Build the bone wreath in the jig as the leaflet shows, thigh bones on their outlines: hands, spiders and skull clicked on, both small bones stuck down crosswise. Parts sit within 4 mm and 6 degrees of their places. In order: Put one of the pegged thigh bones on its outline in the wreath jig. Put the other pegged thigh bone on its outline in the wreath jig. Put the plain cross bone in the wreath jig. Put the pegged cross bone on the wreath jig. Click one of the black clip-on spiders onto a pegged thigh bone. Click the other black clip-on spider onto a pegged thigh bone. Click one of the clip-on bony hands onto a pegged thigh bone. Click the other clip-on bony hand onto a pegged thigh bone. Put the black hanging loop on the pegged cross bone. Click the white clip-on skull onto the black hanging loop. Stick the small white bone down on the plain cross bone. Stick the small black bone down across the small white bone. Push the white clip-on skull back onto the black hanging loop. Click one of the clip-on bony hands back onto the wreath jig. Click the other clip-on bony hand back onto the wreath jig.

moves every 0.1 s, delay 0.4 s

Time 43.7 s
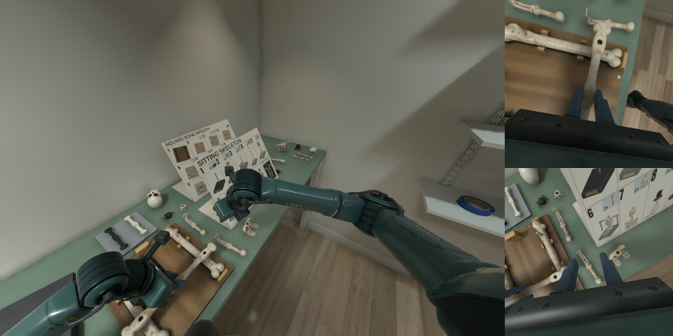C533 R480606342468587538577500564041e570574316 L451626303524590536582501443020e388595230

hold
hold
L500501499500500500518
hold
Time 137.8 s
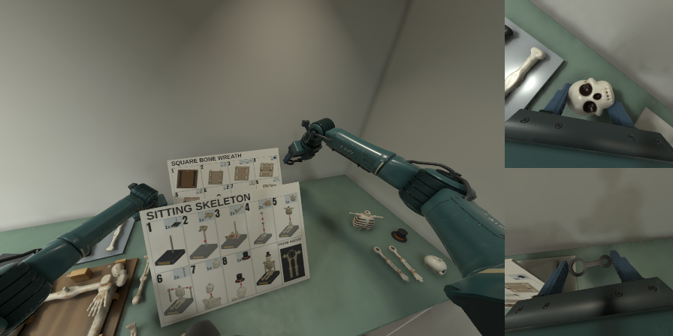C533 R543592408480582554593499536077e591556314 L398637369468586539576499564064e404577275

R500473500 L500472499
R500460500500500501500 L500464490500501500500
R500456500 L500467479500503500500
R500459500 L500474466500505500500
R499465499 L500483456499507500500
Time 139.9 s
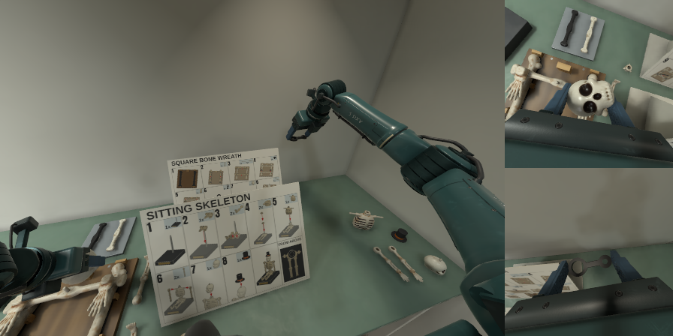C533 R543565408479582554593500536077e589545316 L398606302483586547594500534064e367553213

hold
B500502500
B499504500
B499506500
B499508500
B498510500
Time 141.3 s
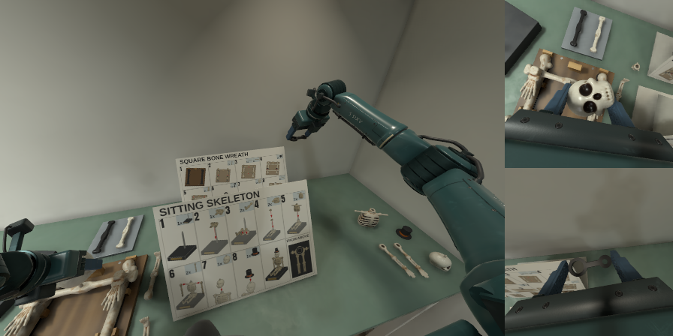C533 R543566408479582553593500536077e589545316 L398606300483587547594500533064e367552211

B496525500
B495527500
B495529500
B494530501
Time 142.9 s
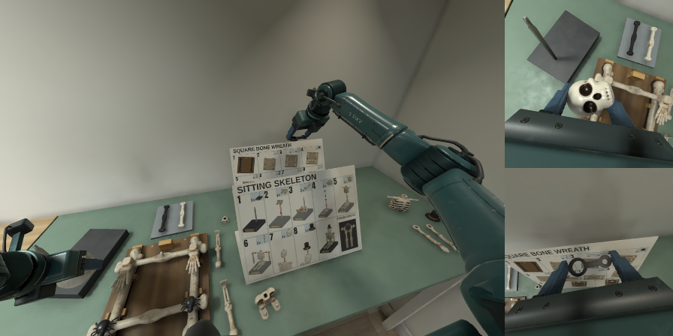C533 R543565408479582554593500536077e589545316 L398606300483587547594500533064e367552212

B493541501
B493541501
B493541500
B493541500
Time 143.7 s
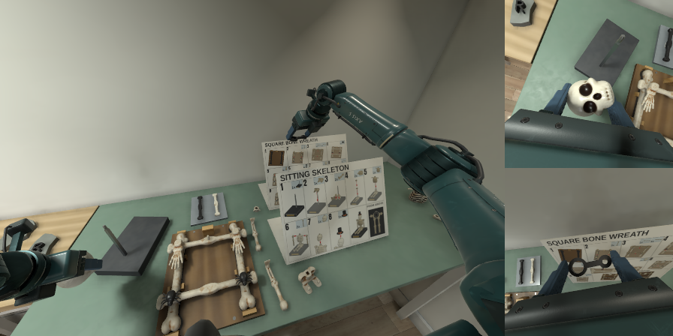C533 R543565408479582554593500536077e589545316 L398606300483587547594500533064e367552212

B493539500
B493539500
B494538501
B494538501
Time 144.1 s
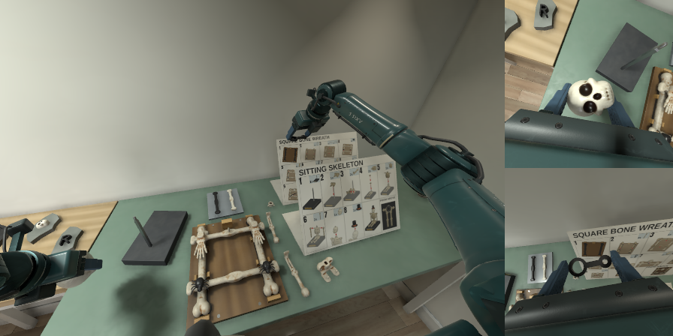C533 R543565408479582554593500536077e589545317 L398606300483587547594500533064e367552212

B494537500
B493536500
B493535500
B494534501
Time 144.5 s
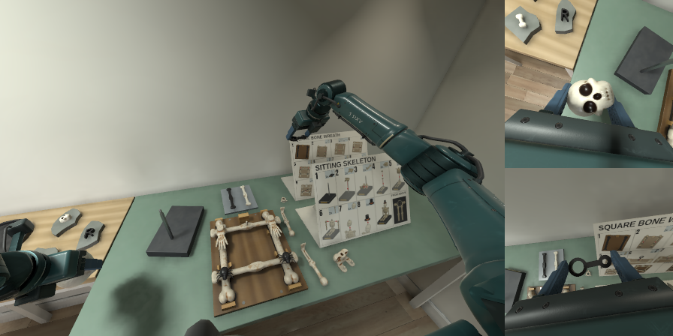C533 R543565408479582554593500536077e589545316 L398606300483587547594500533064e367552212

B495532501
B495531500
B495530500
B495529500
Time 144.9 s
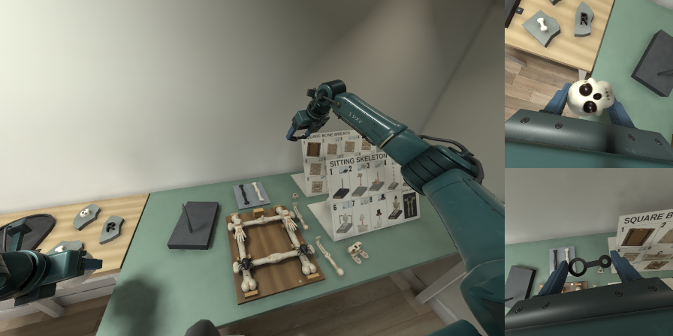C533 R543565408479582554593500536077e589545316 L398606300483587547594500533064e367552212

B495527500
B495526500
B496524501
B496522501
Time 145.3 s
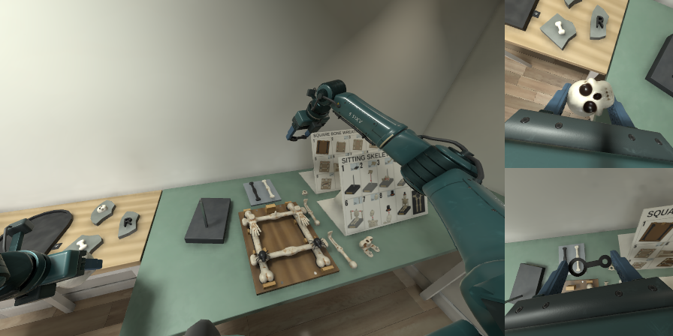C533 R543566408479582553593500536077e589545316 L398606300483587547594500533064e367552211

B496521500
B496519500
B497517500
B498515500
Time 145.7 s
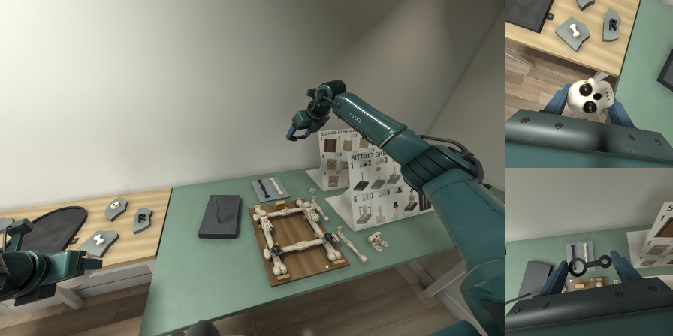C533 R543565408479582554593500536077e589545316 L398606300483587547594500533064e367552212

B498514500
B498512500
B498510500
B499507500
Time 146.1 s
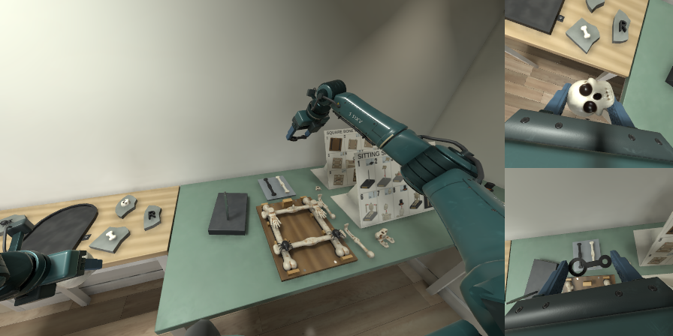C533 R543565408480582554593500536077e589545317 L398606300483587547594500533064e367552212

B499505500
B499504500
R500500500
hold
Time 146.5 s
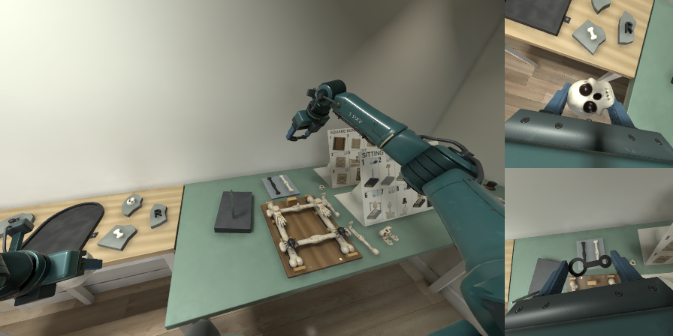C533 R543565408480582554593500536077e589545316 L398606300483587547594500533064e367552212

hold
R501506498500506500500
R501511495500512500500
R502515494500515500500
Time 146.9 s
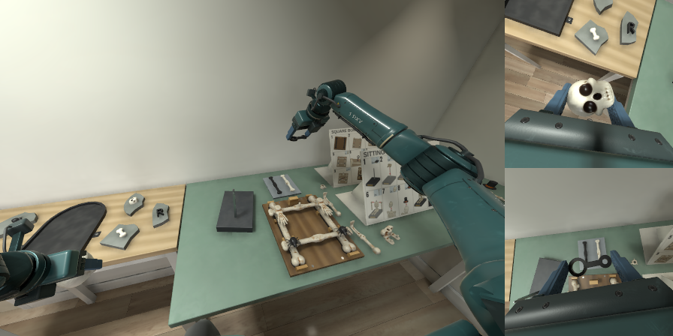C533 R543565408480582554593500536077e589545316 L398606300483587547594500533064e367552212

R502516493500517500500
R502518492500518500500
R502518492500518499500
R502517492500518499500
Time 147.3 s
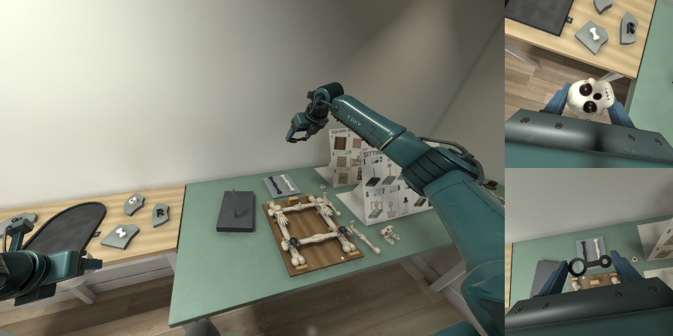C533 R543568407484582555596500528077e590546316 L398606300483587547594500533064e367552212

R502518492500518500500
R502518492500518500500
R502518492500518500500
R501517491500518500500
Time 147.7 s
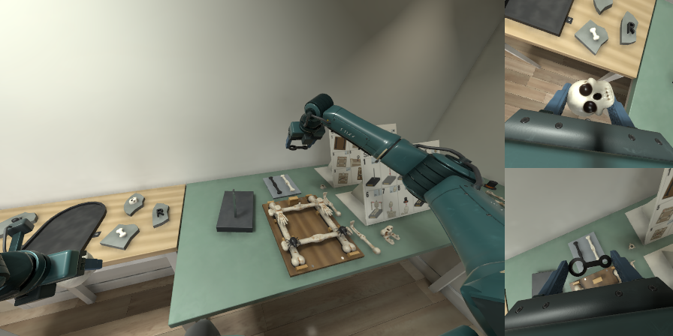C533 R544575404499582557600500503077e590549315 L398606300483587547594500533064e367552212

R501517490500518500500
R502517490500518500500
R502518491500518500500
R502518491500518500500
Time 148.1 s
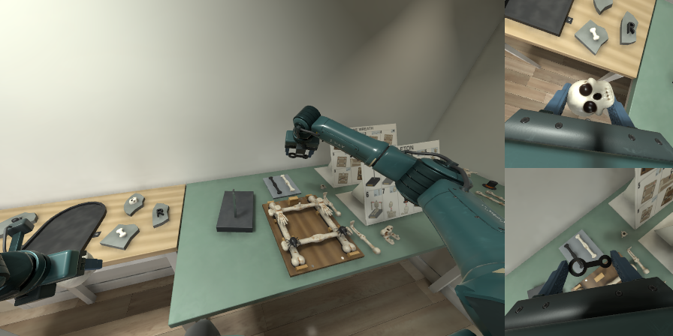C533 R545583400514582556597500476077e588552316 L398606300483587547594500533064e367552212

R501518490500518499500
R501518490500518499500
R501518490500518500500
R501517490500518500500e488503503
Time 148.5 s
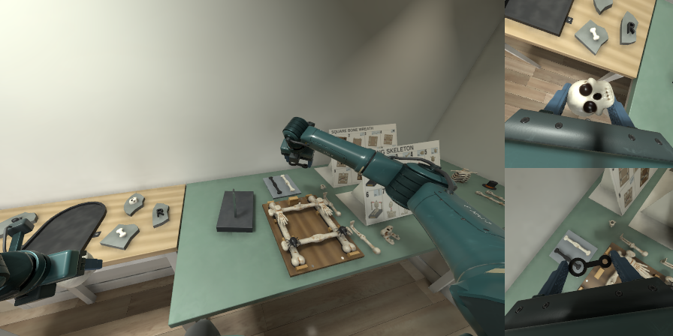C533 R546591396528582550587500451077e584556317 L398606300483587547594500533064e367552212

R501517489500518500500e489499504
R501517490500518500500e489499503
R500517490500517500500e487499504
R500517490500517500500e487502503
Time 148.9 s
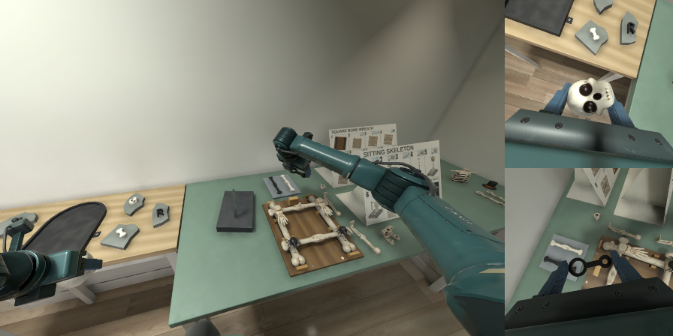C533 R546598392541582541570500429077e579559318 L398606300483587547594500533064e367552212

R500518490500517500500
R500522490500516500500
R500523492500513500500
R500521495500508500500
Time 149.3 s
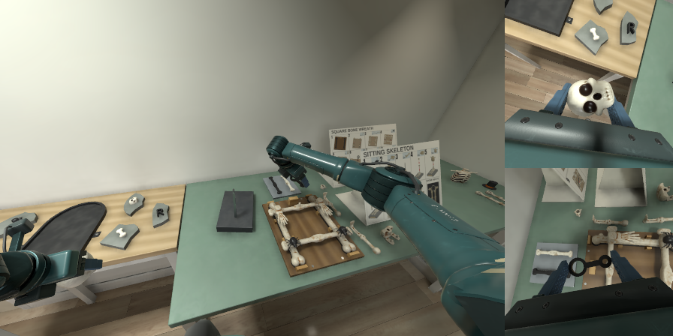C533 R547606388550582528549500413077e574559320 L398606300483587547594500533064e367552212

R500516498
R500509499
R500504500
hold
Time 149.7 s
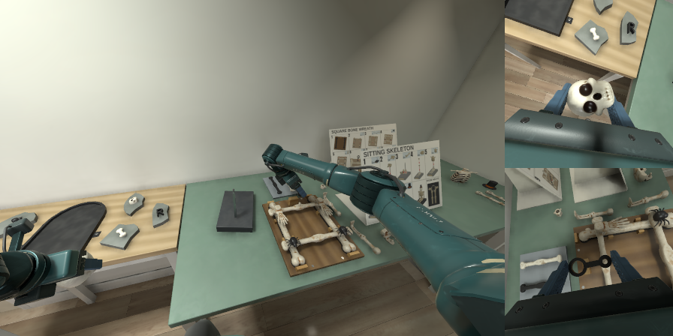C533 R547615384555582516528500404077e568563320 L398606300483587547594500533064e367552212

hold
hold
R502505500499501501500
R503511500499501502500
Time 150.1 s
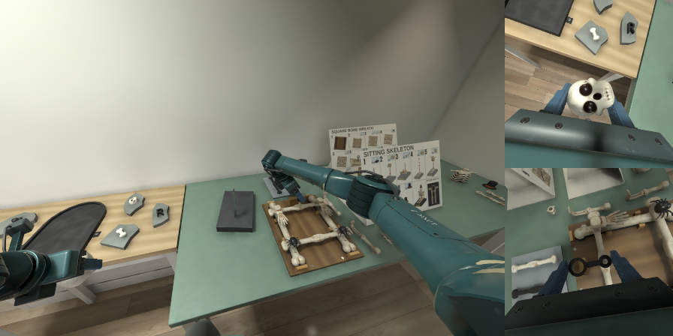C533 R547620383556582515525500403077e567565320 L398606300483587547594500533064e367552212

R503512500
R502509500
R500508500
R499509500
R500510500
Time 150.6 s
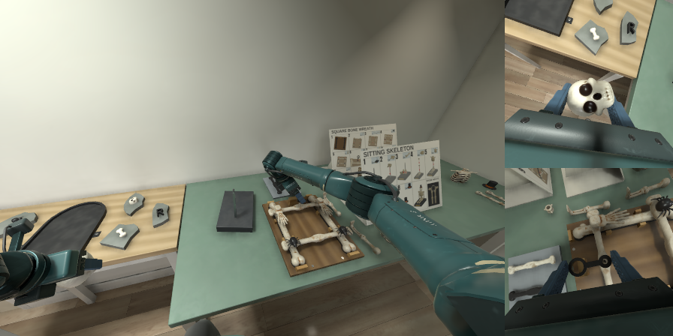C533 R548622383555583513524500403077e567566320 L398606300483587547594500533064e367552212

R500509500
R500506500
hold
hold
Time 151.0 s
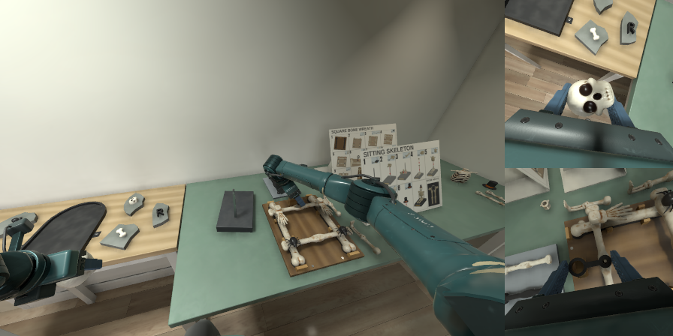C533 R548626383554583513524500403077e566567319 L398606300483587547594500533064e367552212

R500501500500500500515
hold
hold
hold
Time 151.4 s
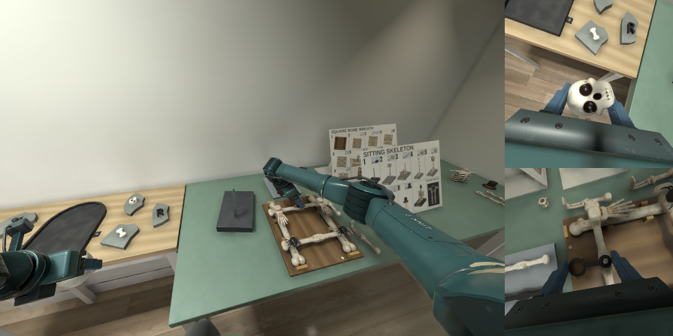C533 R548628383554583513524500403077e565568319 L398606300483587547594500533064e367552212

hold
hold
hold
hold
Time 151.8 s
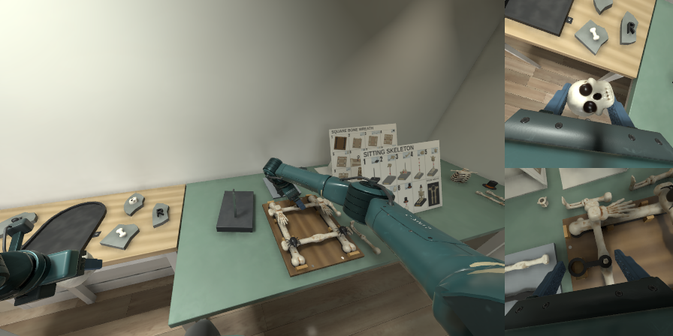C533 R548629383554583513524500403092e565568319 L398606300483587547594500533064e367552211

R500486500 L509500503500506500500
R501472498 L518500506500512500500
R507466490 L524500508500516500500
R516470479e536483496 L526500509500518500500
R524481468e546485490 L528500509500519500500
R529491461e549486485 L528500509500520500500
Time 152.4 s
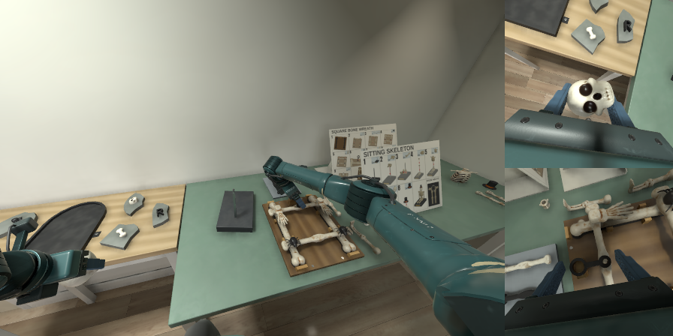C533 R548624383554583514524500403092e566568319 L401606301486587548596500528064e367552212

R531497457e548491480 L528500508500519499500
R531498456e545492477 L527500508500519499500
R531499456e542495474 L527500508500519500500
R531499456e540495471 L527500508500519500500
